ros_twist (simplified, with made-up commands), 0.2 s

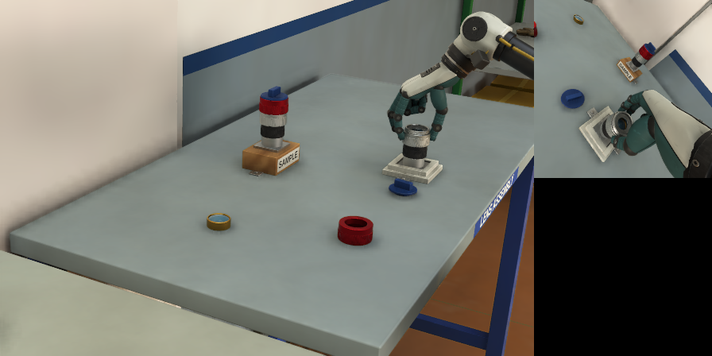R 539 -421 81, 0 0 -100, 92 40 0, 42, tips 15 19 124, 24 76 125, 6 75 125, -10 40 61, -21 40 55. Base. Camera 53 1069 575, 44 -82 -36, -87 -49 4

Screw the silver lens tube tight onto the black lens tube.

twist: {linear: {x: 0.000, y: 0.002, z: 0.001}, angular: {x: 0.01, y: 0.02, z: -1.83}}
gripper: {position: 0.027}
thumb: {thumb_x: -0.007, thumb_y: -0.042, thumb_z: 0.031}
index: {index_x: 0.004, index_y: 0.027, index_z: 0.012}
middle: {middle_x: 0.000, middle_y: 0.019, middle_z: 0.012}
ring: {ring_x: 0.000, ring_y: 0.002, ring_z: -0.009}
little: {little_x: -0.003, little_y: -0.001, little_z: -0.008}
cmd_vel: {linear: {x: 0.000, y: 0.000}, angular: {z: 0.00}}
